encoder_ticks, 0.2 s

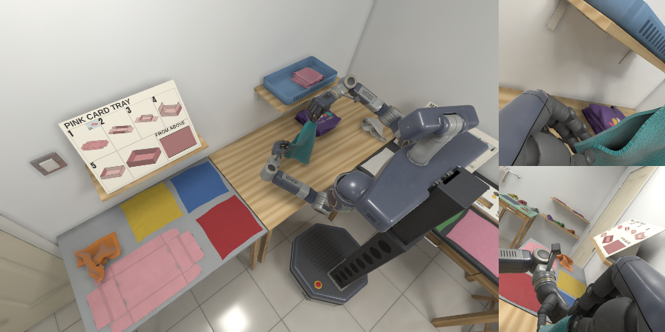R joints 34 74 -58 80 122 -74 -48, 484 -12 373, -9 52 -85, 1 85 52, 0, tips 13 39 126, 21 50 125, 4 50 126, -13 47 122, -28 49 109. L joints -28 25 58 94 56 -94 3, 502 91 222, -8 -95 -30, -99 10 -3, 2, tips 16 -42 123, 21 -60 125, 4 -58 124, -13 -55 122, -27 -56 109. Torso joints 582. Base. Camera -76 751 1225, 48 -33 -81, -55 -84 2
2436,2887,1384,2955,3432,1206,1507,0,13,39,126,21,50,125,4,50,126,-13,47,122,-28,49,109,1727,2328,2707,3115,2690,977,2087,2,16,-42,123,21,-60,125,4,-58,124,-13,-55,122,-27,-56,109,582,0,0,2048

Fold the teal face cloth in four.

2474,2885,1366,3020,3385,1267,1595,0,17,62,117,20,38,121,5,44,123,-13,47,122,-28,49,109,1740,2326,2698,3167,2671,956,2099,0,17,-52,118,20,-52,122,4,-56,123,-13,-55,122,-27,-57,109,582,0,0,2048
